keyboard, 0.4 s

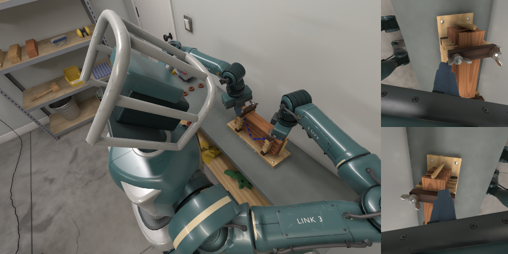R 280 576 405, 9 98 15, -63 17 -76, 0. L 149 578 547, 17 98 2, 95 -17 25, 0. Base. Camera 750, -8 76 64, 99 11 0

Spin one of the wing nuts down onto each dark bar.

R> a42 w9 L> d5 f1 w44
